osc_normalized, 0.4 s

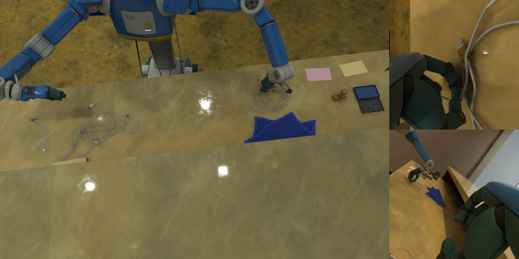R 609 -221 297, -14 45 -88, 7 89 45, 17, tips 17 24 107, 17 70 108, 6 43 74. L 351 632 16, 25 -50 -83, 88 -24 41, 0, tips 17 -41 106, 23 -48 107, 7 -45 63. Base. Camera 1065 407 1226, -36 -7 -93, -9 100 -5

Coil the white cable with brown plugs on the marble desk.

[0.000, 0.000, 0.000, 0.000, 0.000, 0.000, 0.65, 0.000, 0.000, 0.000, 0.000, 0.000, 0.000, 0.000, 0.000, 0.000, 0.045, -0.003, -0.029, 0.161, 0.043, 0.397, 0.99, 0.000, 0.000, 0.000, 0.000, 0.000, 0.000, 0.000, 0.000, 0.000, 0.000, 0.000, 0.000]
